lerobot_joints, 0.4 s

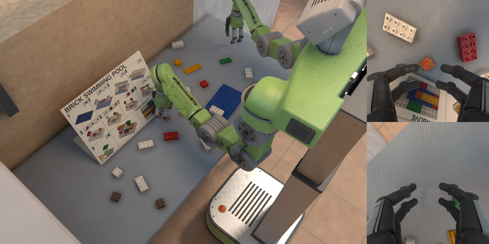R joints 29 42 9 54 49 -132 -126, 581 -473 65, 0 0 -100, -83 56 0, 45, tips 18 -31 147, 18 30 147, -18 31 147, -18 -31 147. L joints -9 -1 57 52 52 -137 -1, 535 127 51, 0 0 -100, -47 88 0, 38, tips 19 30 132, 18 -24 130, -18 -23 130, -18 24 131. Torso joints 652. Base. Camera -88 746 1249, 36 -44 -82, -77 -64 0
{"right_j1.pos": 28.9, "right_j2.pos": 41.6, "right_j3.pos": 9.4, "right_j4.pos": 54.0, "right_j5.pos": 48.8, "right_j6.pos": -132.5, "right_j7.pos": -126.5, "right_grip.pos": 36, "right_thumb_x.pos": 18.4, "right_thumb_y.pos": -30.5, "right_thumb_z.pos": 146.6, "right_index_x.pos": 18.4, "right_index_y.pos": 30.4, "right_index_z.pos": 146.7, "right_middle_x.pos": -18.4, "right_middle_y.pos": 30.7, "right_middle_z.pos": 146.9, "right_ring_x.pos": -18.4, "right_ring_y.pos": -30.7, "right_ring_z.pos": 146.9, "left_j1.pos": -8.6, "left_j2.pos": -1.4, "left_j3.pos": 57.2, "left_j4.pos": 52.1, "left_j5.pos": 52.4, "left_j6.pos": -137.5, "left_j7.pos": -1.2, "left_grip.pos": 30, "left_thumb_x.pos": 18.5, "left_thumb_y.pos": 30.1, "left_thumb_z.pos": 131.8, "left_index_x.pos": 18.4, "left_index_y.pos": -24.0, "left_index_z.pos": 130.4, "left_middle_x.pos": -18.4, "left_middle_y.pos": -23.3, "left_middle_z.pos": 130.5, "left_ring_x.pos": -18.4, "left_ring_y.pos": 23.6, "left_ring_z.pos": 130.7, "t1.pos": 651.7, "forward.pos": 0.0, "left.pos": 0.0, "turn_left.pos": 0.0}

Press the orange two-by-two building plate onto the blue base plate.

{"right_j1.pos": 28.9, "right_j2.pos": 41.6, "right_j3.pos": 9.4, "right_j4.pos": 54.0, "right_j5.pos": 48.8, "right_j6.pos": -132.5, "right_j7.pos": -126.5, "right_grip.pos": 36, "right_thumb_x.pos": 18.4, "right_thumb_y.pos": -30.5, "right_thumb_z.pos": 146.2, "right_index_x.pos": 18.4, "right_index_y.pos": 30.5, "right_index_z.pos": 146.7, "right_middle_x.pos": -18.4, "right_middle_y.pos": 30.8, "right_middle_z.pos": 146.9, "right_ring_x.pos": -18.4, "right_ring_y.pos": -30.8, "right_ring_z.pos": 146.8, "left_j1.pos": -8.7, "left_j2.pos": -1.5, "left_j3.pos": 57.0, "left_j4.pos": 52.3, "left_j5.pos": 52.2, "left_j6.pos": -137.3, "left_j7.pos": -1.4, "left_grip.pos": 23, "left_thumb_x.pos": 18.5, "left_thumb_y.pos": 23.2, "left_thumb_z.pos": 131.1, "left_index_x.pos": 18.4, "left_index_y.pos": -21.6, "left_index_z.pos": 130.7, "left_middle_x.pos": -18.4, "left_middle_y.pos": -22.4, "left_middle_z.pos": 130.3, "left_ring_x.pos": -18.4, "left_ring_y.pos": 22.5, "left_ring_z.pos": 131.0, "t1.pos": 651.7, "forward.pos": -0.1, "left.pos": 0.1, "turn_left.pos": 0.0}
